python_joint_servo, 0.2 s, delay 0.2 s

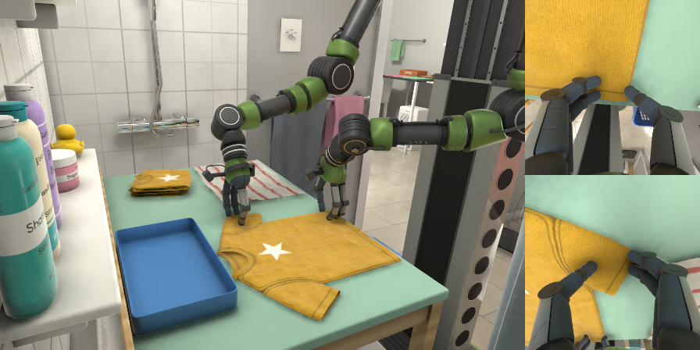R joints -5 22 55 41 -77 86, 582 -102 819, 0 0 -100, 1 -100 0, 42, tips 0 -31 145, 12 29 147, -12 29 147. L joints -35 -8 93 36 -64 115, 348 -34 819, 0 0 -100, 1 -100 0, 32, tips 0 26 145, 12 -24 146, -12 -24 146. Torso joints 744. Base. Camera 895 693 1238, -41 -85 -34, -91 42 3
right.servo_j([-0.096, 0.389, 0.966, 0.717, -1.348, 1.496])
right.gripper.move(0.042)
right.move_thumb(0.000, -0.031, 0.145)
right.move_index(0.012, 0.029, 0.147)
right.move_middle(-0.012, 0.029, 0.147)
left.servo_j([-0.606, -0.138, 1.625, 0.623, -1.122, 2.010])
left.gripper.move(0.032)
left.move_thumb(0.000, 0.026, 0.145)
left.move_index(0.012, -0.024, 0.146)
left.move_middle(-0.012, -0.024, 0.146)
torso.move(0.744)
base.move(0.000, 0.000, 0.000)

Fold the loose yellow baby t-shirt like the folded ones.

right.servo_j([-0.097, 0.397, 0.943, 0.719, -1.338, 1.487])
right.gripper.move(0.044)
left.servo_j([-0.605, -0.134, 1.607, 0.629, -1.112, 2.001])
left.gripper.move(0.034)
